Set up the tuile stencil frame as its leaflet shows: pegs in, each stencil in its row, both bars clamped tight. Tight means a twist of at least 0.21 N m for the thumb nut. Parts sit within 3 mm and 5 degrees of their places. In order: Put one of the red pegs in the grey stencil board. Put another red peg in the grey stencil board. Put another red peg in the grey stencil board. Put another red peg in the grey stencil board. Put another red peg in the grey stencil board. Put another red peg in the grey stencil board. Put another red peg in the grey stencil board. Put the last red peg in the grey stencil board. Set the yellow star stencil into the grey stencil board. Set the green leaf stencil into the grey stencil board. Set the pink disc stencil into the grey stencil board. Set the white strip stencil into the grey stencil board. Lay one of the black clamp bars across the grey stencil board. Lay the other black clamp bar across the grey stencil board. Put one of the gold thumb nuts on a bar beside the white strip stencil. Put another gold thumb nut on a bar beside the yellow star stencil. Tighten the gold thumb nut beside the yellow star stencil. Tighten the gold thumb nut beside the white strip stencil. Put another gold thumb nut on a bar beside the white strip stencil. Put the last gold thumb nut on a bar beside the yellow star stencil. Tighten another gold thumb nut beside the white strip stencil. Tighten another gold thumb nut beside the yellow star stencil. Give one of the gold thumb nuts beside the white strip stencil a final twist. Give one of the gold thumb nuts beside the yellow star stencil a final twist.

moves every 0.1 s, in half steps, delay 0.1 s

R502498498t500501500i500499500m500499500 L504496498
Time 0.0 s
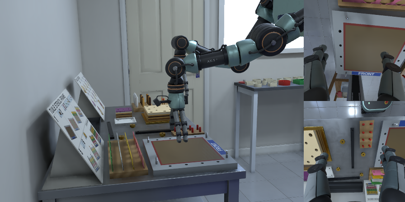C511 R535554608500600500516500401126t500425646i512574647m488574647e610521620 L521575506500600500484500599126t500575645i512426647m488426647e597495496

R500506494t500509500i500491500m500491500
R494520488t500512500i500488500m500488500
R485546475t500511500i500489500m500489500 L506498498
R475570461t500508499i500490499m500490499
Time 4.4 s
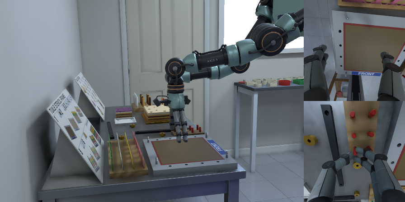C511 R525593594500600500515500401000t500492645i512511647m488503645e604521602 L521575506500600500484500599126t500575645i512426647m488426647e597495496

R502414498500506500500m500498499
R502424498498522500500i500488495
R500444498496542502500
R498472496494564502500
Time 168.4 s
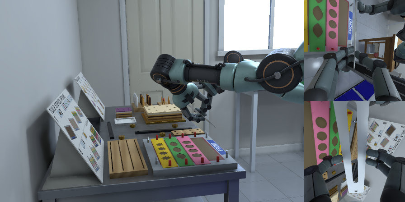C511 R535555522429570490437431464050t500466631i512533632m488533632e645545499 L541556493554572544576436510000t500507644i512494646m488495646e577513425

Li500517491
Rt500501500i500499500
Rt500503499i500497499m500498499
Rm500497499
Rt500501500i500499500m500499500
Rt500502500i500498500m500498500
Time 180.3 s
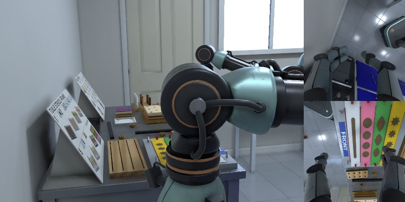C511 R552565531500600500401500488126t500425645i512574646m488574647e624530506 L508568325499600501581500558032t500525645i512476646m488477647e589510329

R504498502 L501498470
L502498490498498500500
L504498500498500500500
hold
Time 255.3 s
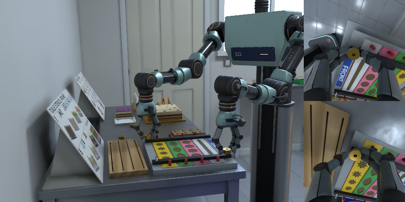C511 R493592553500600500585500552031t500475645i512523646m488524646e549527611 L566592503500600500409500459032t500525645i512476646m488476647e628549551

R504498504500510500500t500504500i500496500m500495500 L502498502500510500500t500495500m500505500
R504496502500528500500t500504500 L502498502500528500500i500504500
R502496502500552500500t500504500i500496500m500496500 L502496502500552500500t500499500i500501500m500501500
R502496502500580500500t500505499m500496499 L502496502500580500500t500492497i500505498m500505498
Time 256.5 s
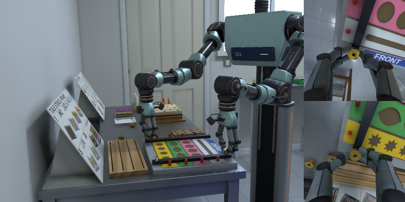C511 R493592554500600500537500407019t500482644i512518645m488518646e549528611 L566592504500600500474500597020t500519644i512483645m488482645e628549552

R502496502500620502500t500521491 L504498500500620500500
R502496502500618500500 L504498500500618500500t500475488i500518493m500519493
R502496502500618500500 L504498498502618500500
R502496502500622500500 L504498498502620500500t500476489i500517493
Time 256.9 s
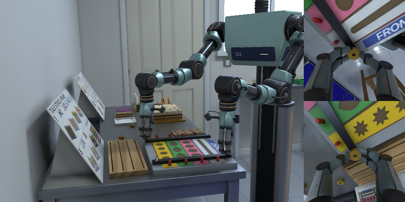C511 R494592554501600500455500411019t500481644i512518646m488518646e550529611 L566592504500600500556500583020t500519644i512483645m488482646e628549552

R502496502500620502500t500520491i500485494m500483493 L502498498500620500500
R500496502500620502500 L502498498500620500500
R500496502500618500500m500483494 L502498498500618500500
R500496502500618500500 L502498498500618500500
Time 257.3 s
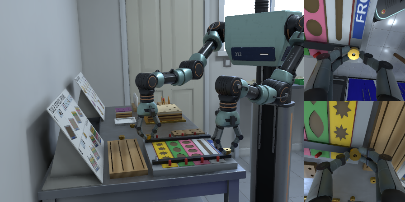C511 R494592554500600500403500476019t500481645i512518646m488518646e550529611 L566592504500600500599500512020t500519644i512483645m488482646e628549552

R500496504500620500500i500486495 L502498498500618500500
R500496504500618500500 L502498500500618500500t500477490i500517494m500518493
R500496504500616500500 L500498500500618500500
R500496504500620500500t500519492m500484494 L500498500500620500500
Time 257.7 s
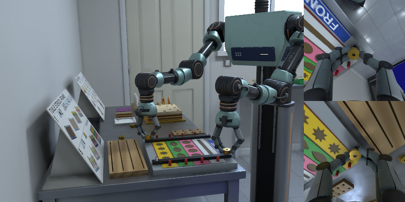C511 R494592553500600500418500558019t500481645i512517646m488518646e550528611 L566592503500600500574500432020t500519644i512482645m488482646e629549551

R500496504500618500500 L500498500500618500500t500478490
R500496504500620500500 L500498500500618500500
R502496504500620500500 L500498502500618500500
R502496504500618500500 L500498502498618500500i500516494m500517493
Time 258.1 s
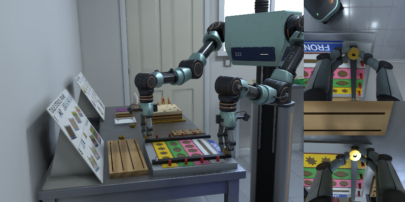C511 R493592553500600500489500599020t500481645i512517646m488518646e549528611 L566592503500600501499501400020t500519644i512482646m488482646e628549551

R502498504500612500500 L500498502498614500500
R502496504500570500500 L502498502500570500500
R502496504500528500500 L502498502500528500500
hold
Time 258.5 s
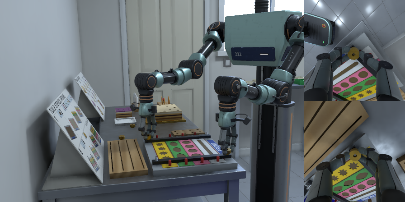C511 R493592553500600500551500586020t500481645i512517646m488518646e549528611 L566592503501600500439500421020t500519644i512482646m488482646e628549551

hold
R502496504500496500500t500514495i500490497m500488496 L502498502500494502500t500484494i500512496m500513496
R504496504500488500500t500505498i500497499m500496499 L502498502500488502500t500494498i500504499m500505499
R504496502500470502500t500499500i500501500m500501500 L502498502500470500500t500501500i500499500m500499500
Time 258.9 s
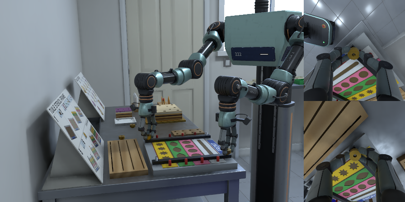C511 R493592553500600500550500587020t500481645i512518646m488518646e549528611 L566592503500600500440500420020t500519645i512482646m488482646e628549551

R504498502500448502500t500498500i500502500m500502500 L502498500500450500500t500502500i500498500m500498500
R504498502500420500500t500498500i500503500m500504500 L502498500500420500500t500502500i500497500m500497500
R504498502500396500500t500498500 L504498500500394500500
R504498502500384500500 L502498502500384500500
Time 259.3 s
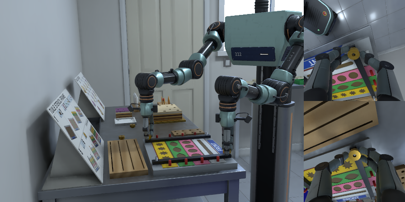C511 R493592553500600500507500600026t500477645i512520646m488521646e549528611 L566592503500600500481500402026t500522645i512479646m488478646e628549551

R504498502500380500500i500501500 L504498502498382500500i500499500
R504496504500380500500i500501500m500501500 L502498502498380500500t500501500
R504496504500380500500i500501500 L502498502500378500500i500499500
R504498504500382500500t500499500i500502500m500501500 L502498502500382500500t500502500i500499500m500499500
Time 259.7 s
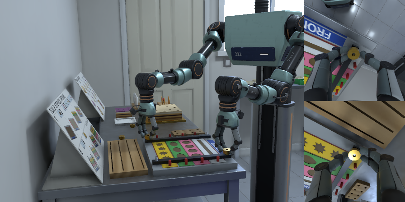C511 R494592554500600500430500572028t500477645i512521646m488523647e549528611 L566592503500600500561500421028t500523645i512478646m488478646e628549551

R504498502500380500500 L504498502500380500500i500498500
R502498502500380500500 L504498504500380500500m500499500
R502496504500382500500 L502498502500382500500m500499500
R502496504500384500500t500499500 L502498502500384500500t500501500
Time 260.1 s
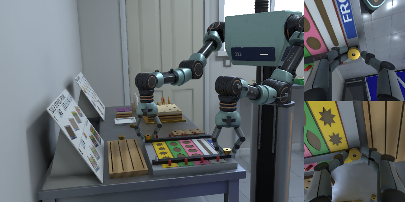C511 R494592554500600500400500494030t500476645i512523646m488523647e550528611 L566592504500600500600500494031t500524645i512476646m488477646e628549551

R502498504500380500500 L502498502498380500500
R502498504500380500500 L502498502498380500500
R502498504500384500500 L500498504500384502500
R502498502500380500500 L500496502500380502500
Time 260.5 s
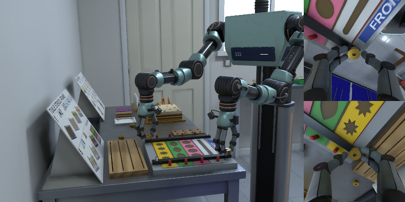C511 R494592554500600500439500421031t500475645i512523646m488523647e550528611 L566592504500600500570500571032t500525645i512476646m488476646e628549552

R502498502500380500500 L502498502500380500500
R502496502498382500500 L502498502500382500500
R502496502500382500500 L500498502500382500500
R502496502500380500500 L500498502500380500500
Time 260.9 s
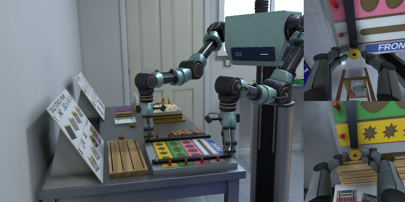C511 R493592554500600500520500402031t500475645i512523646m488523647e549529611 L566592504500600500492500600032t500525645i512476646m488476646e628549552

R502496502500382500500 L500498500500382500500
R502498502500382500500 L500498500498382500500
R502498500500380500500 L500496500498380500500
R502498500500380500500 L502498502500380500500
